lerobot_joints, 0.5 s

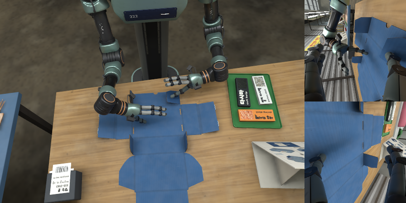R joints 20 -7 94 45 -104 -71, 511 -18 73, 4 77 -64, 1 64 77, 126, tips 0 -72 145, 12 74 147, -12 74 147. L joints -11 16 117 89 -75 -70, 396 72 110, 20 -96 -21, -4 20 -98, 126, tips 0 75 146, 12 -74 147, -12 -74 147. Torso joints 661. Base. Camera 853 8 922, -44 -3 -90, 5 100 -5
{"right_j1.pos": 19.6, "right_j2.pos": -6.9, "right_j3.pos": 94.4, "right_j4.pos": 45.0, "right_j5.pos": -103.6, "right_j6.pos": -70.9, "right_grip.pos": 100, "right_thumb_x.pos": 0.0, "right_thumb_y.pos": -72.3, "right_thumb_z.pos": 145.3, "right_index_x.pos": 11.5, "right_index_y.pos": 73.8, "right_index_z.pos": 146.7, "right_middle_x.pos": -11.5, "right_middle_y.pos": 73.8, "right_middle_z.pos": 146.7, "left_j1.pos": -11.0, "left_j2.pos": 16.4, "left_j3.pos": 117.4, "left_j4.pos": 89.3, "left_j5.pos": -74.7, "left_j6.pos": -70.1, "left_grip.pos": 100, "left_thumb_x.pos": 0.0, "left_thumb_y.pos": 74.6, "left_thumb_z.pos": 145.5, "left_index_x.pos": 11.5, "left_index_y.pos": -74.0, "left_index_z.pos": 146.6, "left_middle_x.pos": -11.5, "left_middle_y.pos": -74.0, "left_middle_z.pos": 146.6, "t1.pos": 661.2, "forward.pos": 0.0, "left.pos": 0.0, "turn_left.pos": 0.0}

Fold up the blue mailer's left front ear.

{"right_j1.pos": 18.6, "right_j2.pos": -5.5, "right_j3.pos": 91.6, "right_j4.pos": 47.8, "right_j5.pos": -101.0, "right_j6.pos": -72.7, "right_grip.pos": 100, "right_thumb_x.pos": 0.0, "right_thumb_y.pos": -98.2, "right_thumb_z.pos": 131.5, "right_index_x.pos": 11.5, "right_index_y.pos": 73.6, "right_index_z.pos": 146.8, "right_middle_x.pos": -11.5, "right_middle_y.pos": 73.6, "right_middle_z.pos": 146.8, "left_j1.pos": -9.3, "left_j2.pos": 11.3, "left_j3.pos": 111.1, "left_j4.pos": 86.6, "left_j5.pos": -79.4, "left_j6.pos": -75.7, "left_grip.pos": 100, "left_thumb_x.pos": 0.0, "left_thumb_y.pos": 74.7, "left_thumb_z.pos": 145.5, "left_index_x.pos": 11.5, "left_index_y.pos": -74.1, "left_index_z.pos": 146.5, "left_middle_x.pos": -11.5, "left_middle_y.pos": -74.1, "left_middle_z.pos": 146.5, "t1.pos": 659.7, "forward.pos": 0.0, "left.pos": -0.1, "turn_left.pos": 0.0}
